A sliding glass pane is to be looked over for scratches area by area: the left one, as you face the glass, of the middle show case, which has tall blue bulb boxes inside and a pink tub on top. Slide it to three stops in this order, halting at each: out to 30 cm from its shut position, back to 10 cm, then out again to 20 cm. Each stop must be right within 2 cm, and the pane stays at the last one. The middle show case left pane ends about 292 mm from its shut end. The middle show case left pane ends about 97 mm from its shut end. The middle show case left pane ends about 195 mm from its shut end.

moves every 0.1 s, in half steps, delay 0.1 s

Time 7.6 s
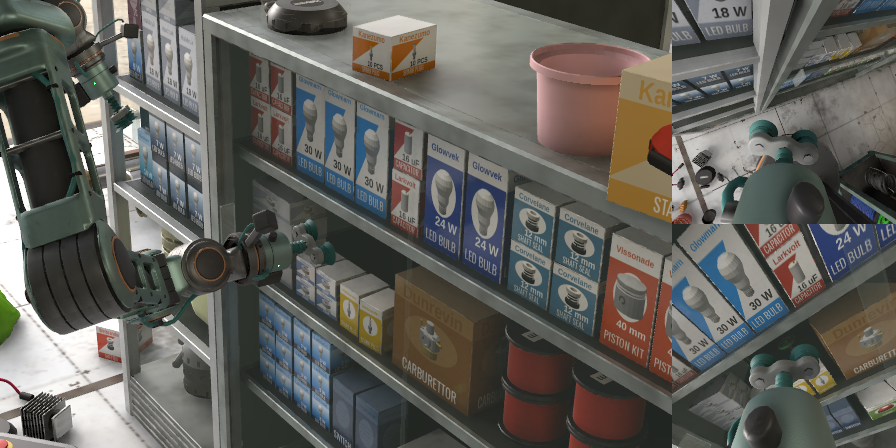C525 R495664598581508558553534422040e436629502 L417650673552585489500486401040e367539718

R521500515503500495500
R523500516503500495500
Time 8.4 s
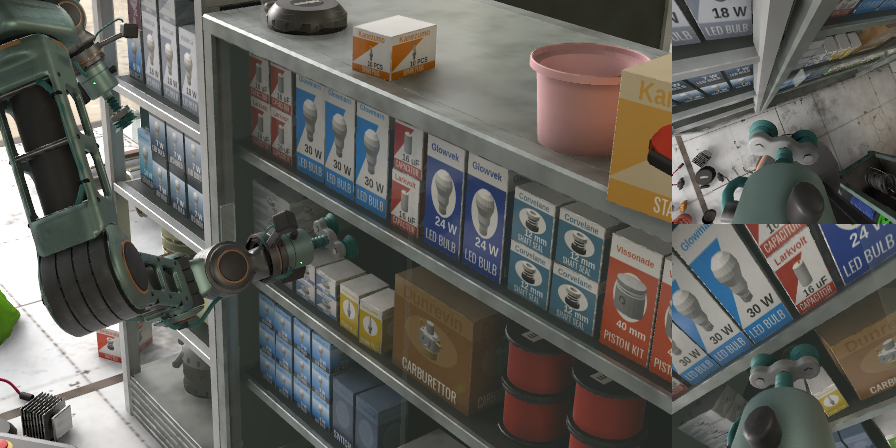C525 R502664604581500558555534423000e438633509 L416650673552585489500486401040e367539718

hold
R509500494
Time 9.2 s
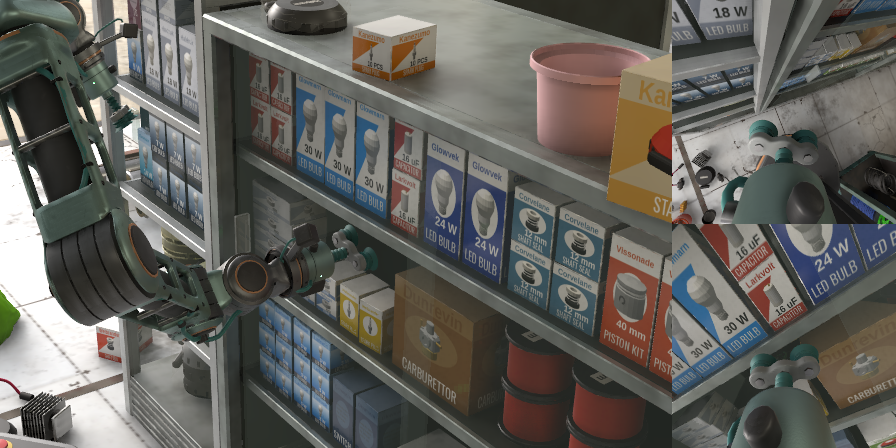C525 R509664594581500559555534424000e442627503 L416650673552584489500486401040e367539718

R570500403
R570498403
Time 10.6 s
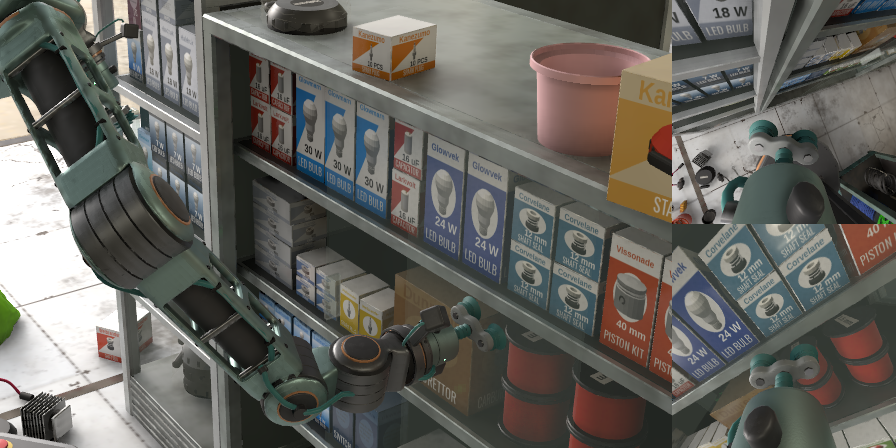C525 R545664543581499559555535424000e452611496 L416650673552585489500486401040e367539718

hold
hold
R502498489
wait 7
R496498501
R488498512
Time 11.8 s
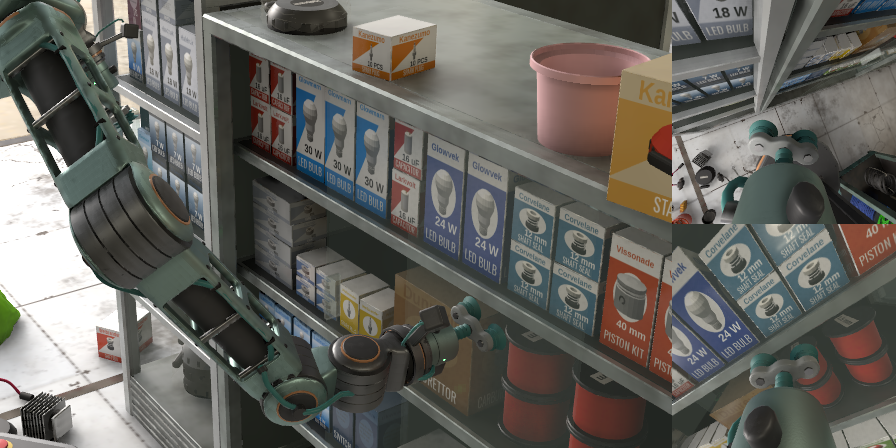C525 R545664543581500559555535424000e452611496 L416650673552585489500486401040e367539718

R473498533
R453498557
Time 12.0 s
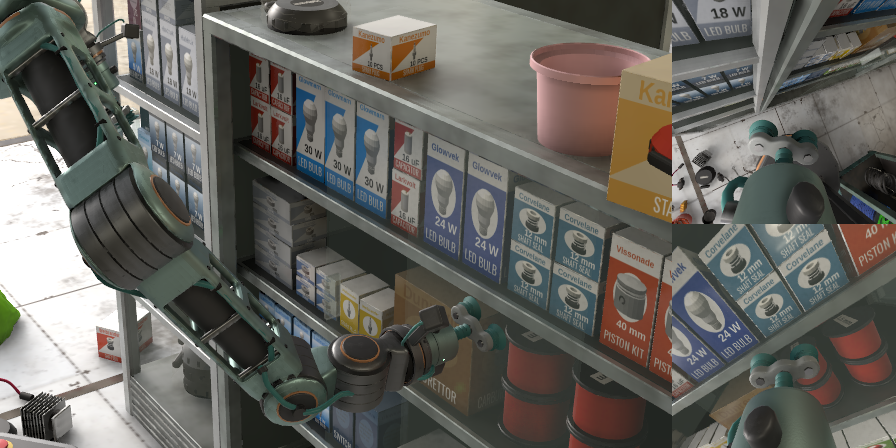C525 R545664543581500558555535424000e452611495 L417650673552585489500487401040e367539718

R439498580
R436498588e484512499
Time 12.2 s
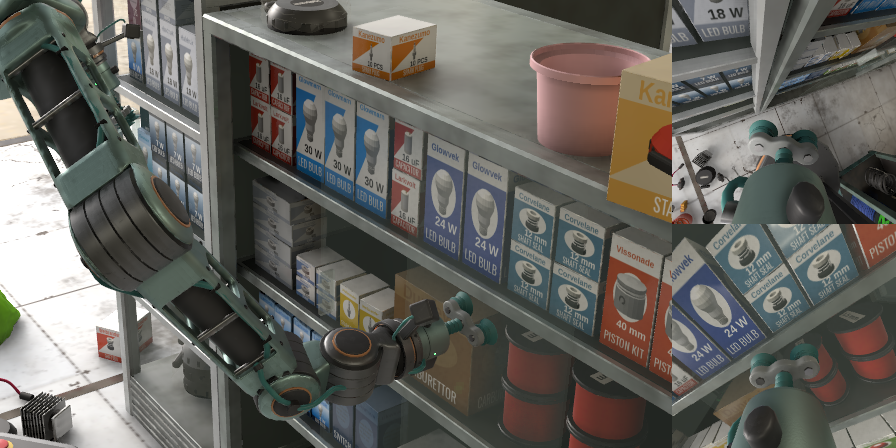C525 R542664548582500558554535423000e451610494 L417650672552585489500487401040e368539718

R436500588
R438500588
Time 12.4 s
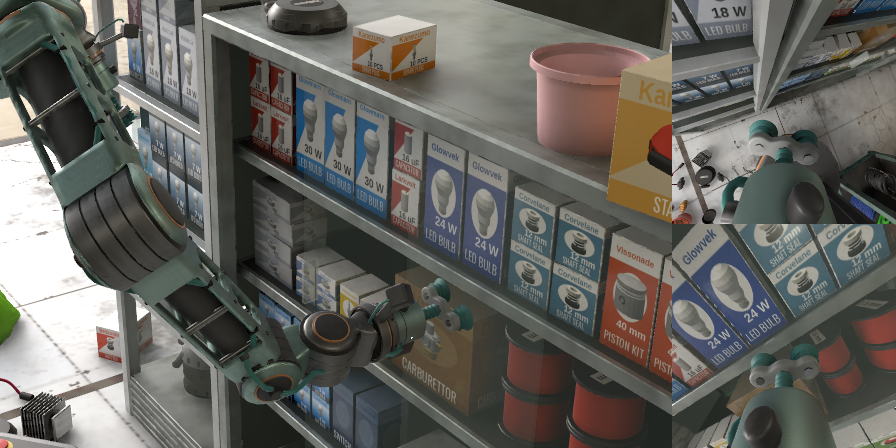C525 R535664557582500557553535423000e450611494 L416650673552585489501486401040e367539718

R438500588
R440500586
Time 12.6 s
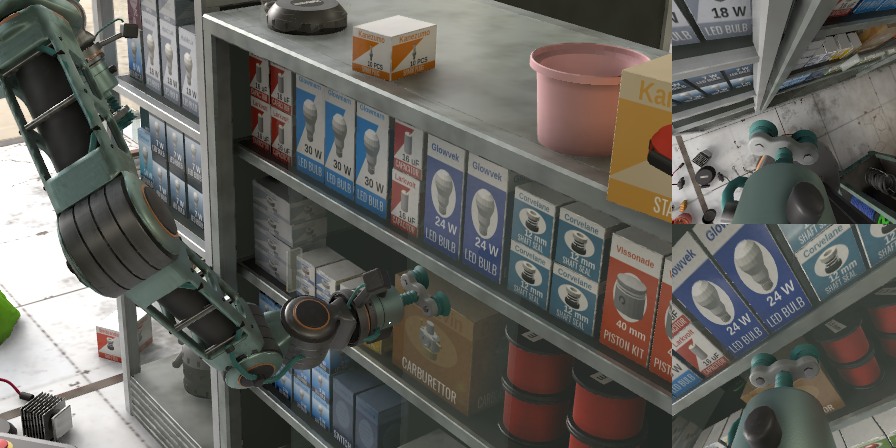C525 R531664563582501557553534422000e448613495 L416650673552585489501487401040e367539718

R446500576
R454500563
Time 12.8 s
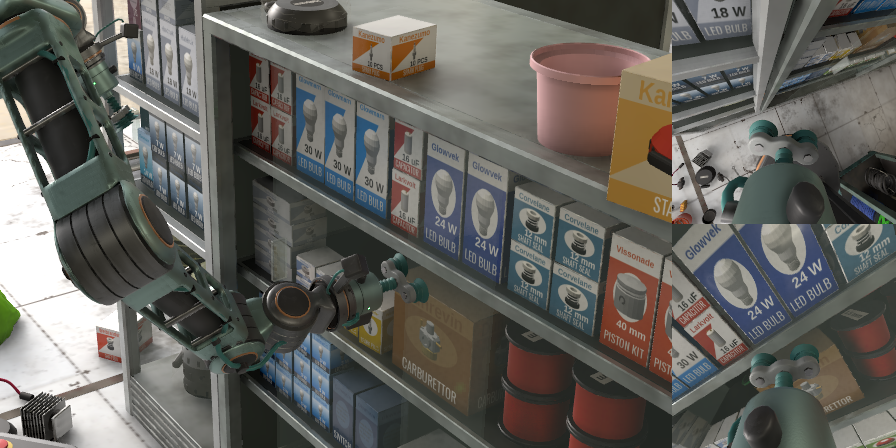C525 R523664574583501556553534422000e447617497 L416650673552585489501487401040e367539718

R467500546
R477500532
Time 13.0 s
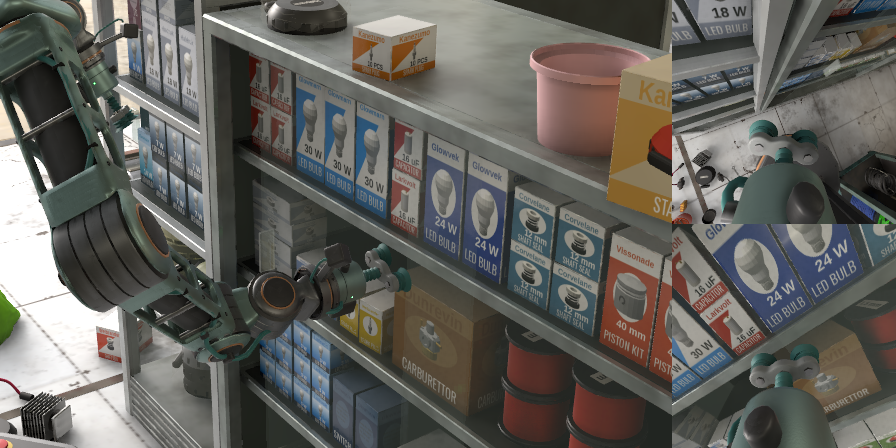C525 R518664580583501556553534422000e445620498 L416650673552585489501487401040e367539718

R487500519
R492500512
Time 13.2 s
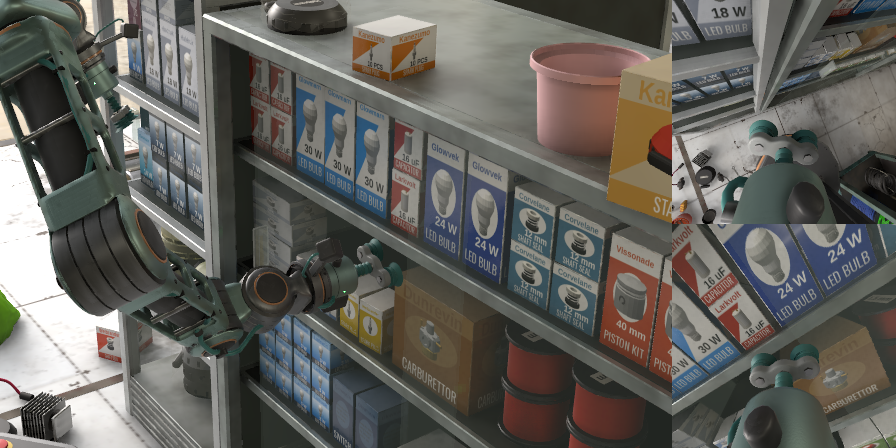C525 R516664583582501557553534422000e445621499 L417650673552585489500487401040e367539718

hold
hold
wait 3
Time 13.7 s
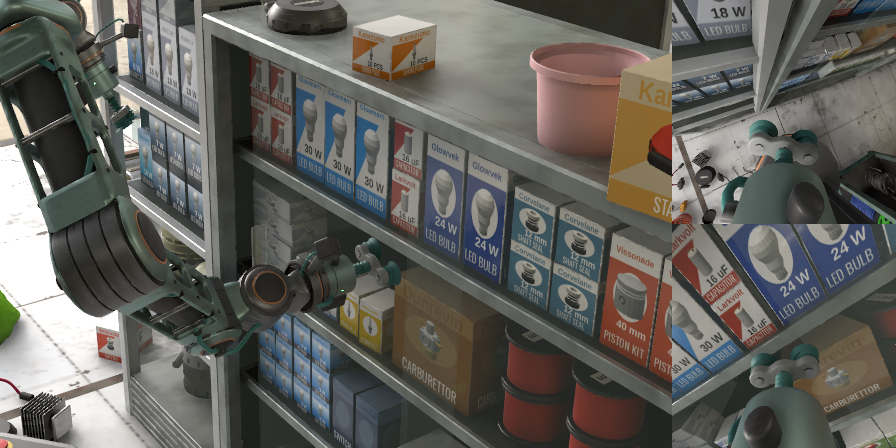C525 R516664584582501557553534423000e445621499 L417650673552585489500487401040e367539718

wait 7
R505500493
R516500477
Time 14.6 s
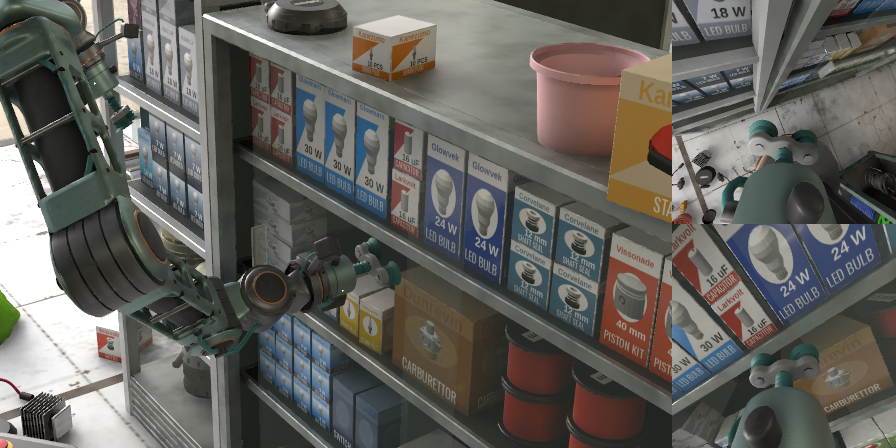C525 R516664584582500557554534423000e445621499 L417650673552585489500487401040e367539718

R536500449
R554500426
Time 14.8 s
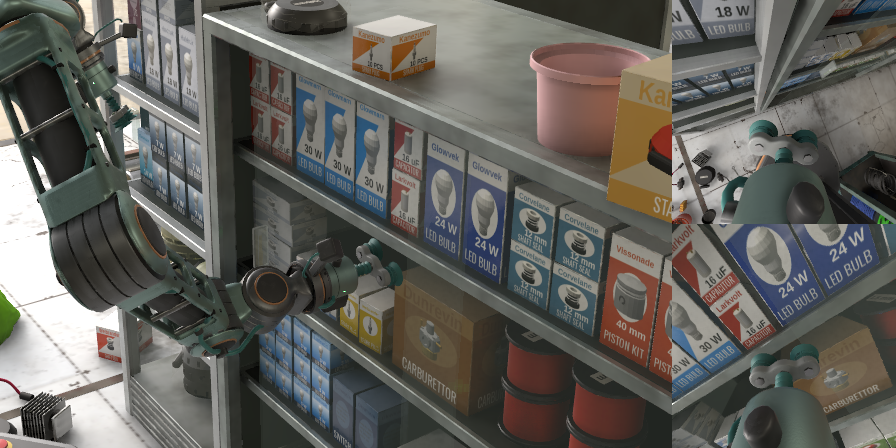C525 R517664582582500557554534423000e445620499 L416650674552584489501486401040e367539718

R562500414
R557500419
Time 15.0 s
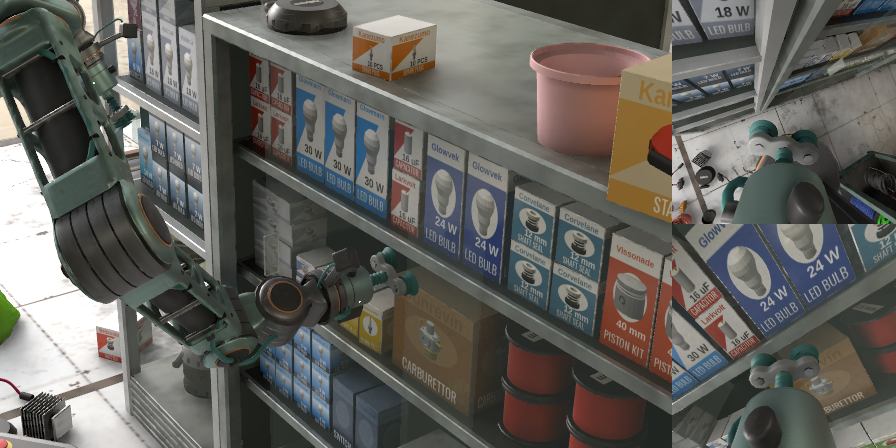C525 R523664574581500558555534423000e447617497 L416650673552584488500486401040e367539718

R542500438
R527500459
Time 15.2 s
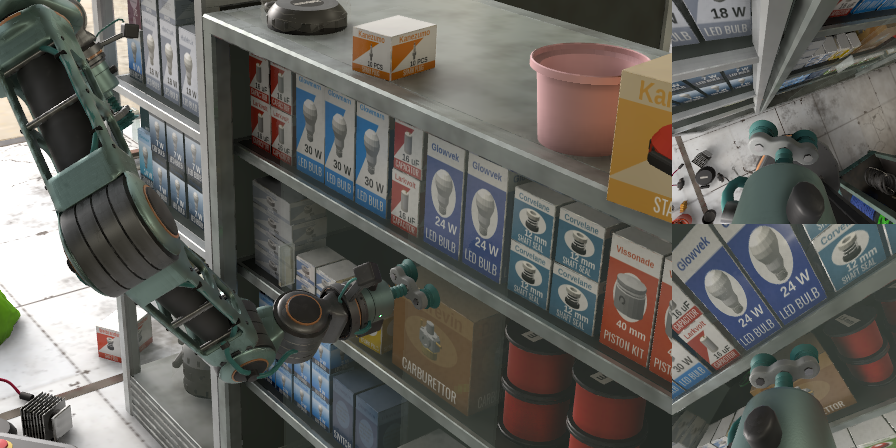C525 R529664566581500558555534424000e449614495 L417650673552585488500486401040e367539718

R514500475
R508500488
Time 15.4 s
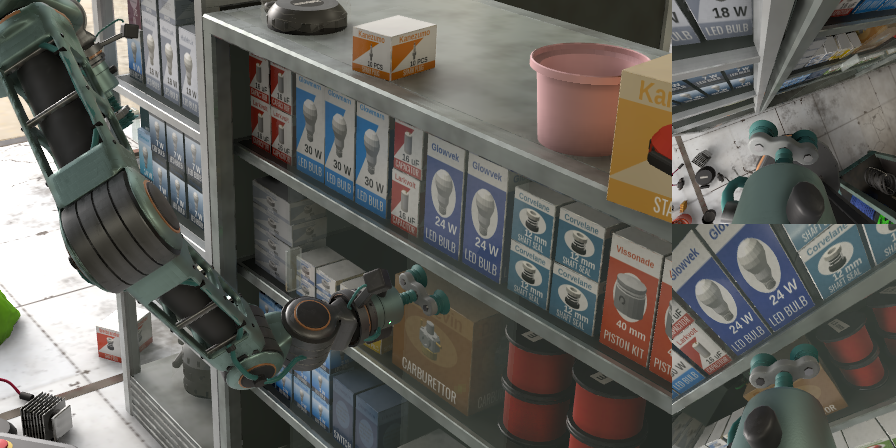C525 R530664564581500558555534424000e449612495 L417650673552585488500486401040e367539718

hold
hold
R503500493498502500530
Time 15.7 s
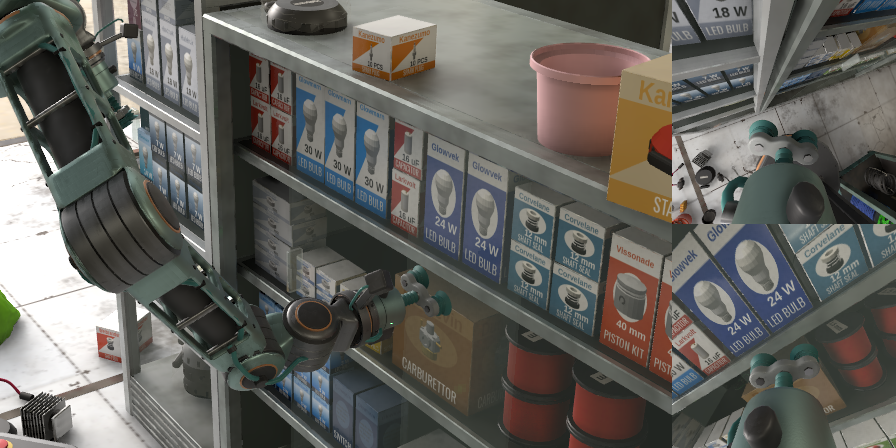C525 R531664563581500558555534424000e449612495 L416650673552584489500486401040e367539718

hold
hold
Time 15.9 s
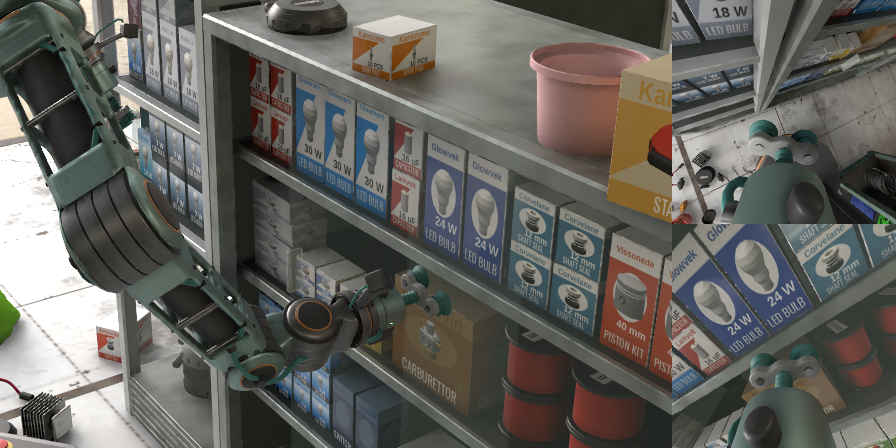C525 R531664563581500558555534424000e449612495 L416650673552585489500486401040e367539718

hold
R502500498500500500500
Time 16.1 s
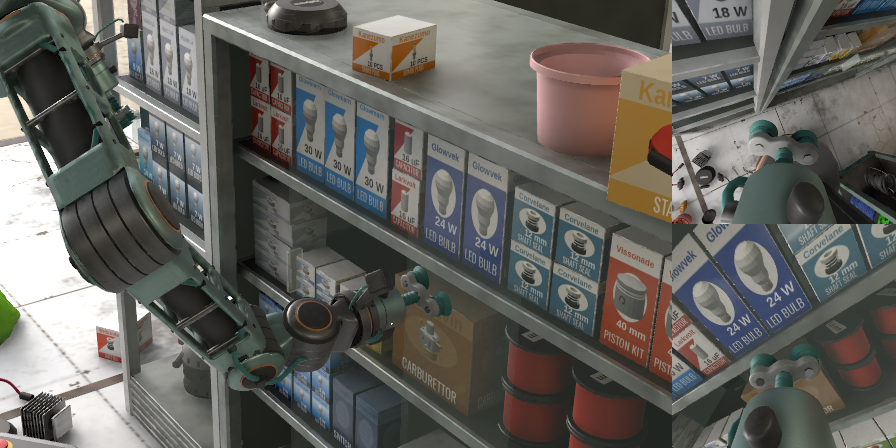C525 R531664563582500558554534423040e449612495 L416650673552585489500486401040e367539718

L500500500
R498500500
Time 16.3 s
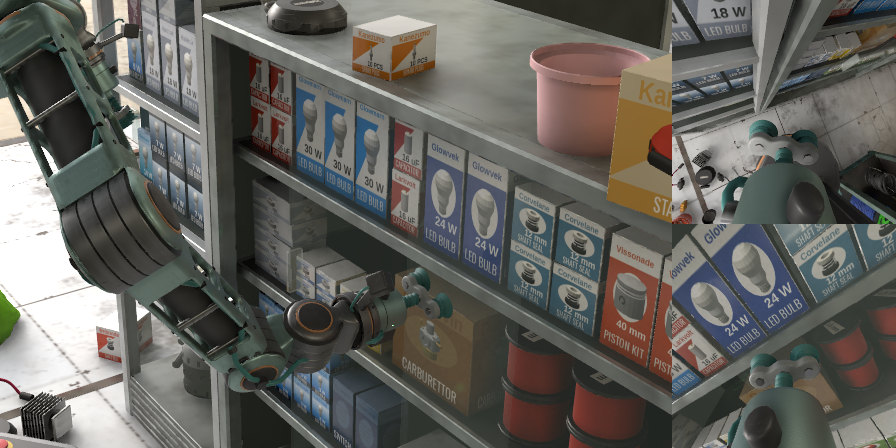C525 R531664562582500558554534423040e449612495 L417650673552585489500486401040e367539718

R491500495498500500500
R484500489497500505500
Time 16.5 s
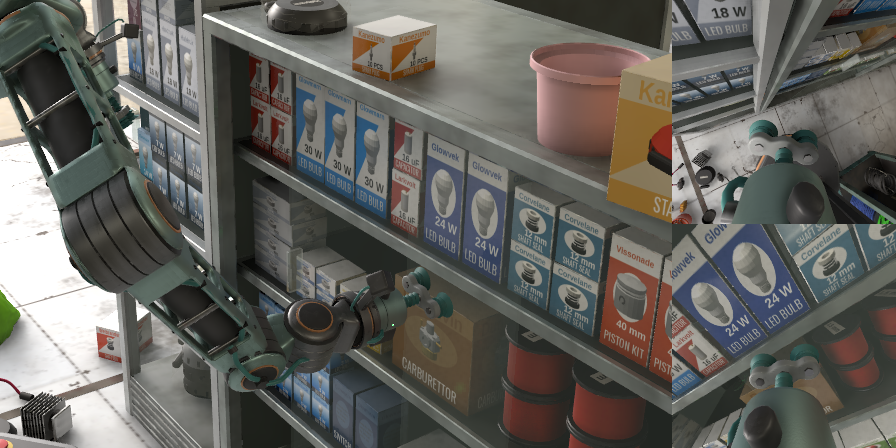C525 R531664562582500558554534423040e449612495 L417650673552585489500486401040e367539718

R472498478493500509500
R461498472492500512500
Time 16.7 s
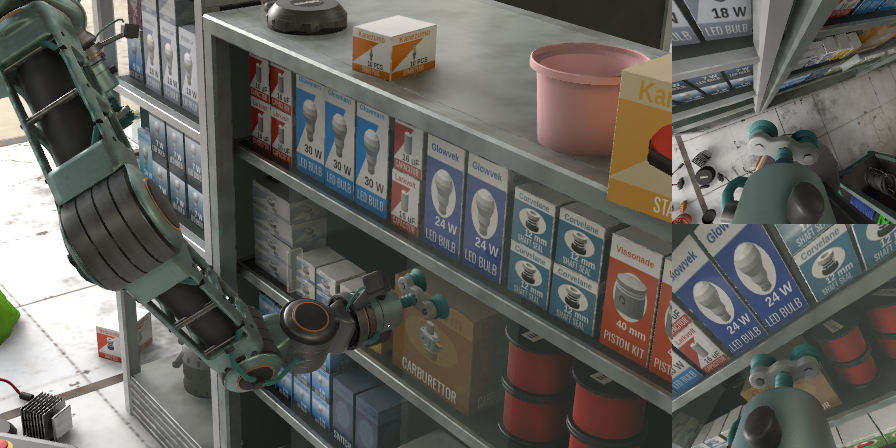C525 R529664561582502558554534423040e449610493 L417650673552585489501486401040e367539718

R456500469490500514500
R456500469489500516500 L498500500
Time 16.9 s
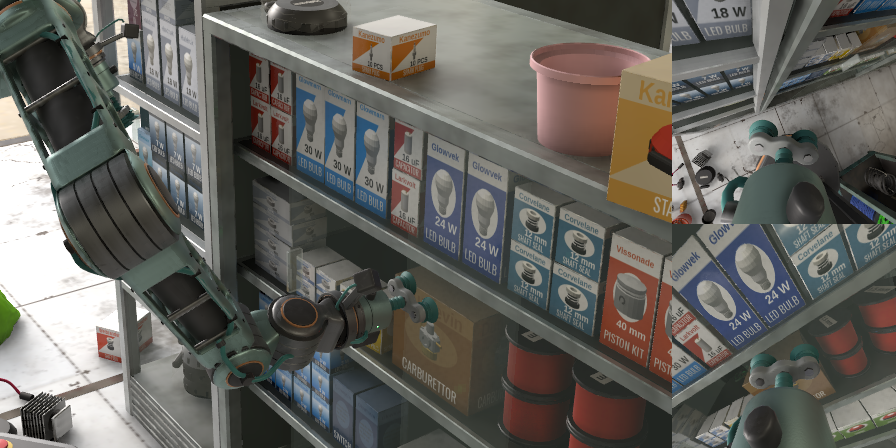C525 R525664558581508558552534422040e450605490 L417650673552585489500486401040e367539718

R458500471487500519500
R461498474487500517500
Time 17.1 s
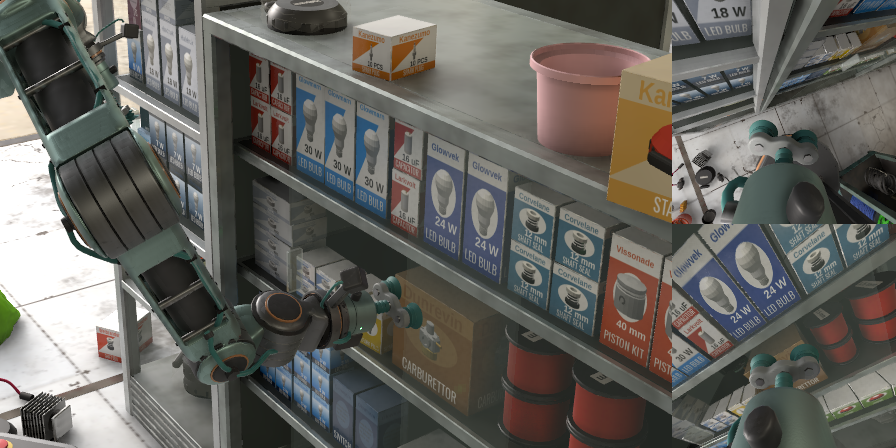C525 R520664554581515557550533420040e451597487 L417650673552585489500486401040e367539718

R468500481490500514500
R479500485493500509500
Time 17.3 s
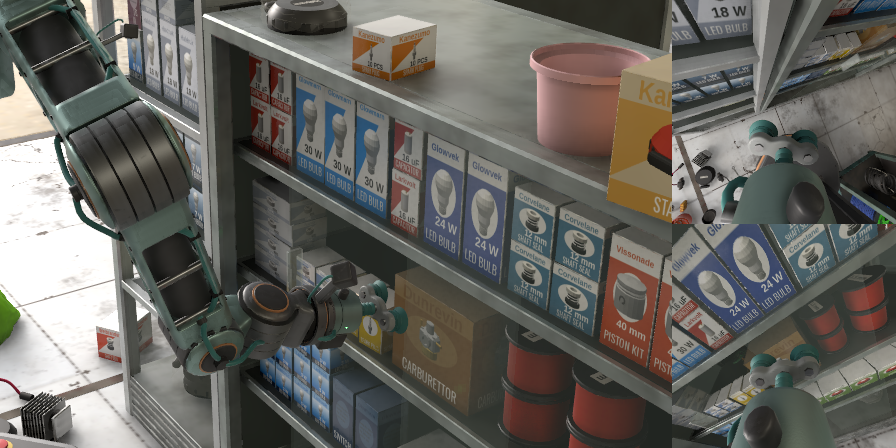C525 R516664551579524556548532418040e455590487 L416650673552585489500486401040e367539718

R490500492497500505500
R498500498
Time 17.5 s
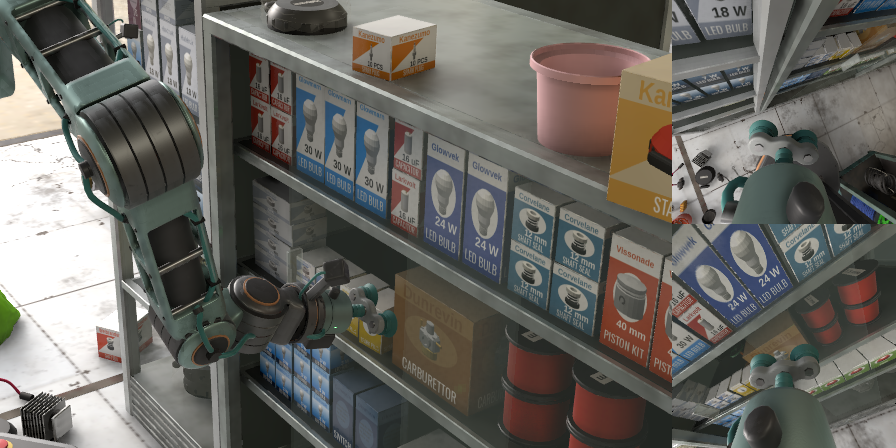C525 R513664550578529555547532418040e457586487 L416650673552585489500486401040e367539718

hold
hold
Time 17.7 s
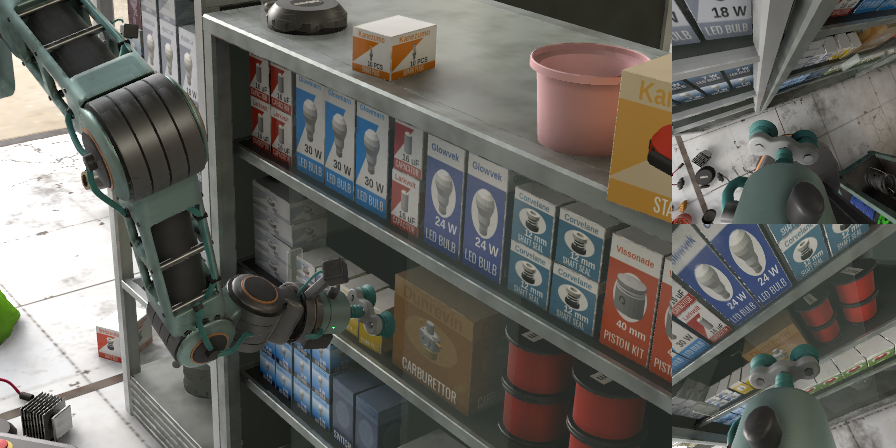C525 R513664549578529555546532417040e458585487 L416650673552585489500486401040e367539718

hold
hold
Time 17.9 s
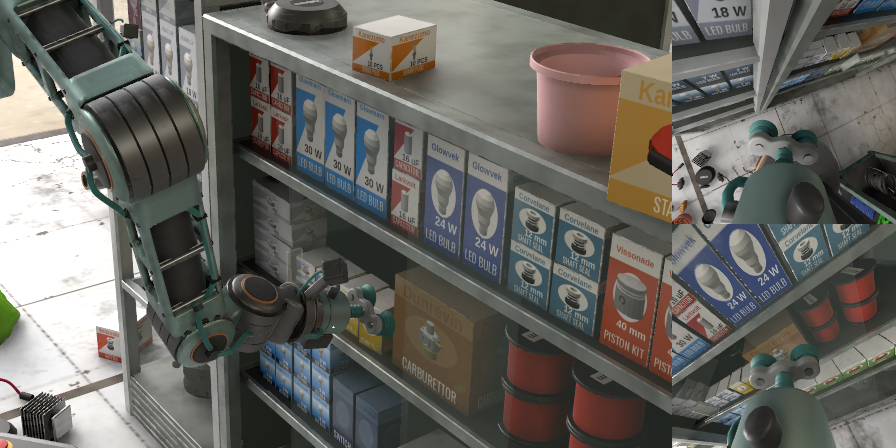C525 R513664549578529555546532417040e458585487 L416650673552585489500486401040e367539718

hold
hold
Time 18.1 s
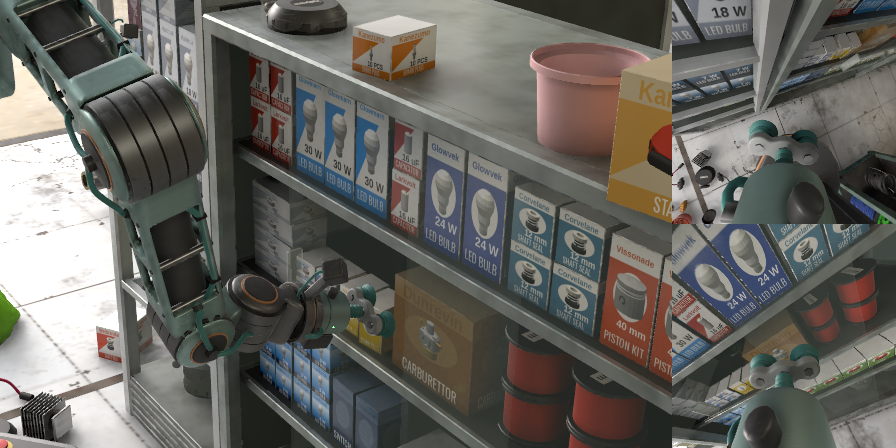C525 R513664549578529555546532417040e458585487 L416650673552585489500486401040e367539718

hold
hold
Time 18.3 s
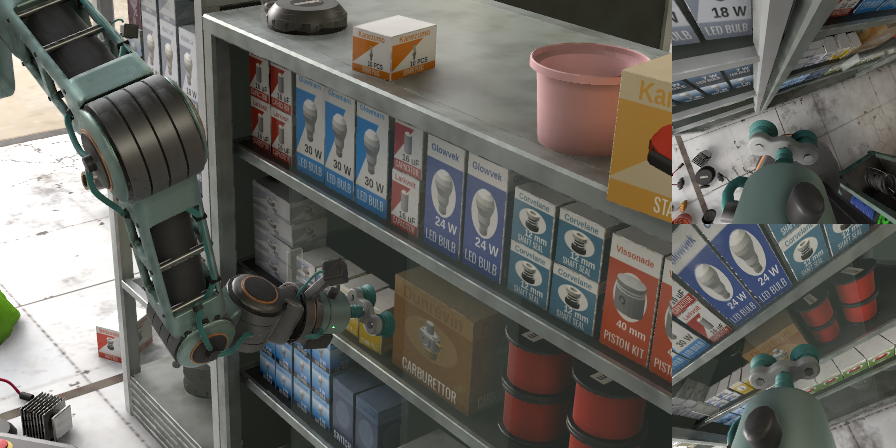C525 R513664549578529555546532417040e458585487 L416650673552585489500486401040e367539718

done
